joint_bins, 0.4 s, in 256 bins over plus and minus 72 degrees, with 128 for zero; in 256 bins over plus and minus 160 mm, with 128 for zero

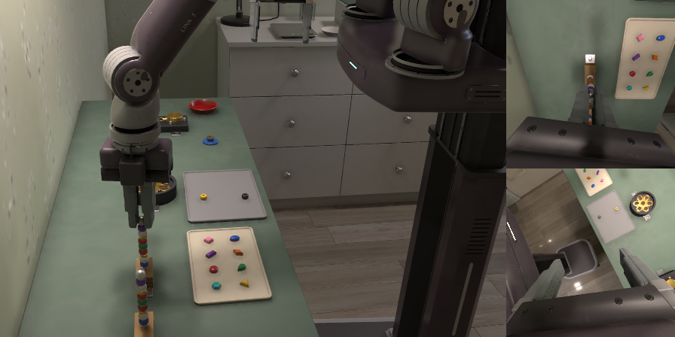R joints -13 -5 18 140 55 30 66, 280 -45 291, 6 43 -90, 98 -21 -4, 94. L joints 21 60 5 75 0 40 65, 525 364 116, -1 0 -100, -100 8 1, 12. Torso joints 828. Base. Camera 423 1107 582, -8 -89 -46, -100 7 3

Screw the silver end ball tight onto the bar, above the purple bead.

128 128 128 128 128 128 128 255 128 127 130 127 127 128 44 22 128 128 128 128
